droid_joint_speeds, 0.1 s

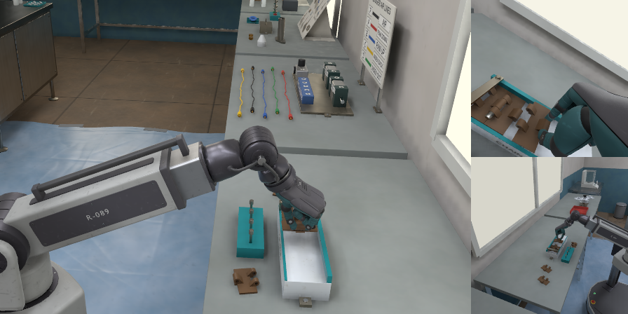R joints 56 111 42 5 -76 10, 413 -471 973, 14 12 -98, 46 -88 -4, 0, tips 15 34 122, 16 62 122, 7 33 70, -8 29 64, -17 31 57. Torso joints 479. Base. Camera -465 -793 1583, 78 44 -44, 50 -86 4

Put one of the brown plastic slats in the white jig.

[0.01, -0.10, -0.006, 0.01, 0.10, -0.02, 1.00, 0.000, 0.000, 0.000, 0.000, 0.000, 0.000, 0.000, 0.000, 0.000, 0.000, 0.000, 0.000, 0.000, 0.000, 0.000, 0.000, 0.000, 0.000, 0.00]
